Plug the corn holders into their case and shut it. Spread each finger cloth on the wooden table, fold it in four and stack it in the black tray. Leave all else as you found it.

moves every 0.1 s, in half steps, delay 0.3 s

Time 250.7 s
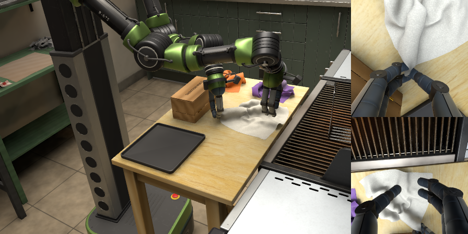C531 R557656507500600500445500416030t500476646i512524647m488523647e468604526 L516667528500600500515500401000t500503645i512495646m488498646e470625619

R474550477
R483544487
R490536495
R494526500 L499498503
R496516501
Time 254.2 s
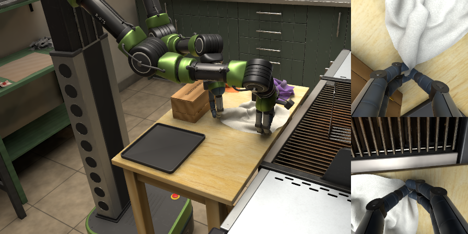C531 R551671501500600500445500416000t500494644i512501645m488502646e464607524 L515667528500600500515500401000t500503645i512495646m488498646e470625619

R517422532496506495500 L506436523495508491500
R521408537496506493500 L509422527494510489500
R521404539496506493500 L510416530494510489500
R524406541496506493500 L513412534494510489500
R525406544496506493500 L516410537494508487500
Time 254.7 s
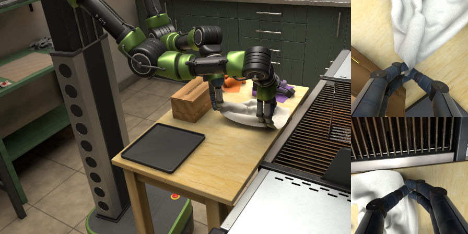C531 R554660505503600498443500418000t500494644i512501645m488502646e463609527 L517658531505600497511497401000t500503645i512495646m488498646e469626621

R528408548496506493500 L518410542494508487500
R530408551495506491500 L521412546494508487500
R530410553495506491500 L525414551494508487500
R533412556495506491500 L528416552494508487500i500526485
R533416556495506491500 L529420556494506487500
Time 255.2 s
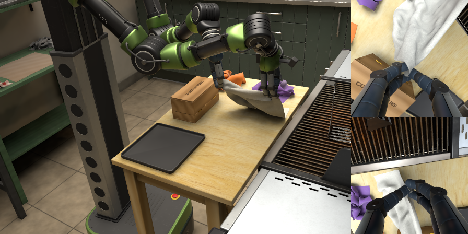C531 R559643513508600495440500420000t500494644i512501645m488502646e465609530 L520641537512599492505492400000t500503645i512495646m488498646e470627623

R536418558495506491500 L528422554494506487500
R536418558497506490500 L528426554494504487500
R533422556498506492500 L527428550494504489500
R527434550498504492500 L523440543495504491500
R521448537 L518452534498504492500
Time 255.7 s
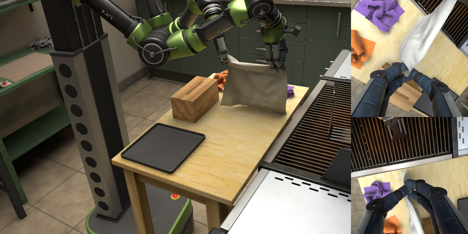C531 R567625524513599491436501423000t500494644i512501645m488502646e470605535 L526624548521597486499486401000t500503645i512495646m488498646e472627625

R512468523499502496500 L511472522
hold
hold
R498496501
hold
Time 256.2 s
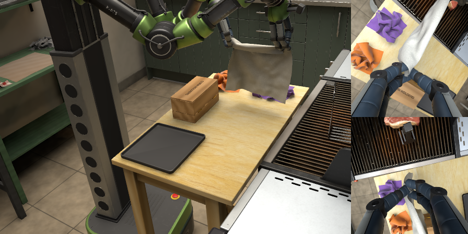C531 R572614532517598489434503425000t500494644i512501645m488502646e475600539 L531614555525595483496484401000t500503645i512495646m488498646e476626625

hold
hold
hold
hold
hold
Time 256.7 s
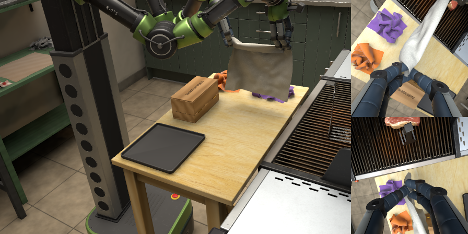C531 R572614533517598489434503425000t500494644i512501645m488502646e476600539 L531614555526595483496484401000t500503645i512495646m488498646e476626625

hold
hold
hold
hold
hold
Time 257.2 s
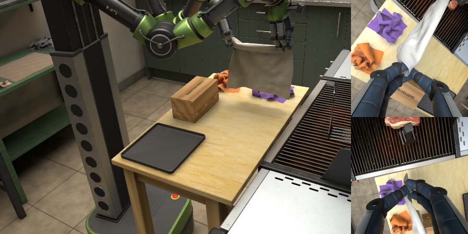C531 R572614533517598489434503425000t500494644i512501645m488502646e476600539 L531614555526595483496484401000t500503645i512495646m488498646e476626625

hold
hold
hold
hold
hold
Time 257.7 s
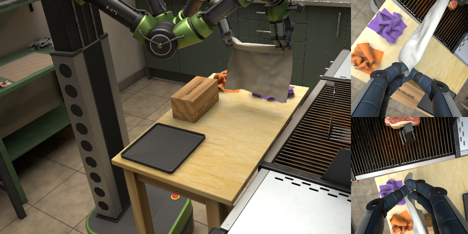C531 R572614533517598489434503425000t500494644i512501645m488502646e476600539 L531614555526595483496484401000t500503645i512495646m488498646e476626625

hold
hold
hold
hold
hold
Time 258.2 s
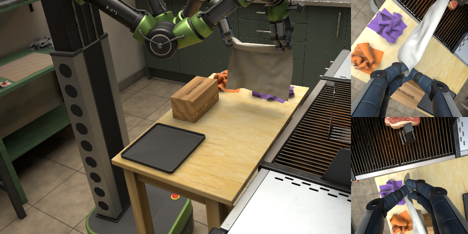C531 R572614533517598489434503425000t500494644i512501645m488502646e476600539 L531614555526595483496484401000t500503645i512495646m488498646e476626625

hold
hold
hold
hold
hold
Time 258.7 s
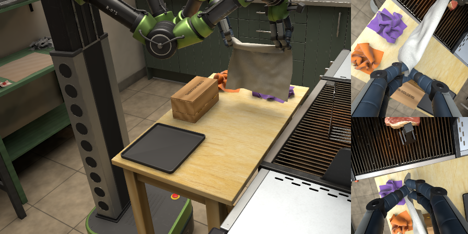C531 R572614533517598489434503425000t500494644i512501645m488502646e476600539 L531614555526595483496484401000t500503645i512495646m488498646e476626625

hold
hold
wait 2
R503508510498498501500 L503506510
R511518520 L509518520501500502500
R519538532501496502500 L517536532501500504500
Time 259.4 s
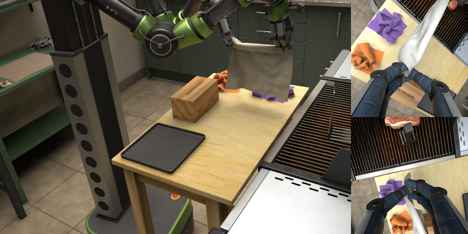C531 R572614533517598489434503425000t500494644i512501645m488502646e476600539 L531614555526595483496484401000t500503645i512495646m488498646e476626625

R522554535501496504500 L521554537502500506500
R510566518502494506500 L511566520502500508500
R494570494504494505500 L494572494505500509500
R477568468504494505500 L479568469504500511500
R468562454504496505500 L468562454504500511500
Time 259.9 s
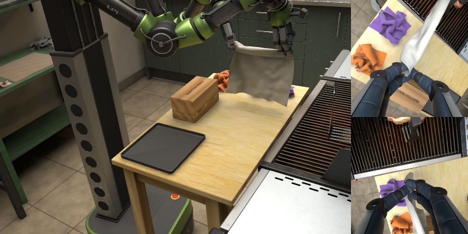C531 R575621537516598489436502423000t500494644i512501645m488502646e476600541 L534620560523596484496484401000t500503645i512495646m488498646e475627629

R464558447504496505500 L464556447503500510500
R462552443504496505500 L461554445503500510500
R461552445504496507500 L461552445503500510500
R461550445 L461550445503500510500
R460550444502496506500 L463550445503500510500
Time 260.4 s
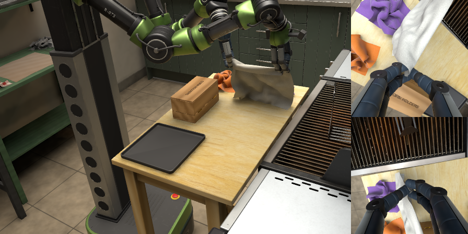C531 R570635529512599493439501421000t500494644i512501645m488502646e472604537 L529635552515598487497487401000t500503645i512495646m488498646e471629630

R460550444502496506500 L462550443501500508500
R462548441502496508500 L460550444501500510500
R460548444504496507500 L460548444501500510500
R460546444504496505500 L460546444501502510500
R460546442504496505500 L460546444502502508500
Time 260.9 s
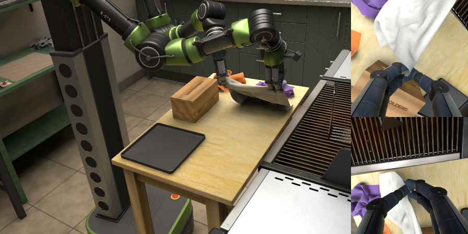C531 R563645518508600495441500419000t500494644i512501645m488502646e468607533 L522645541509599489498489401000t500503645i512496646m488498646e470628628

R460544444502496506500 L461544445502500508500
R463542445502498506500 L461542445502500508500
R464538447502498506500 L464538447501500508500
R464538449 L464538449501500508500
R465536451501496504500 L465538451501500508500
